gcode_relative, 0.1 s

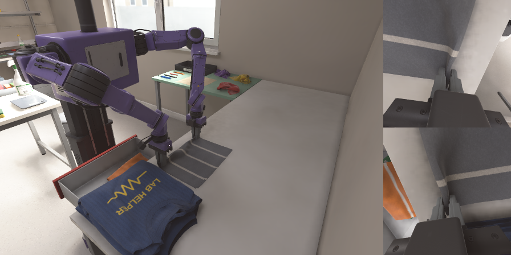R 375 -29 804, 0 0 -100, 99 -12 0, 12. L 408 237 804, -1 0 -100, -99 12 1, 11. Base. Camera 843 -617 1416, -41 76 -50, 88 48 0

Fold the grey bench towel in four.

T1 G91 G1 X-1.0 Y0.0 Z-0.6 A0.0 B0.0 C0.0 S9.2
T2 G91 G1 X-1.0 Y0.0 Z-0.6 A0.0 B0.0 C0.0 S9.5
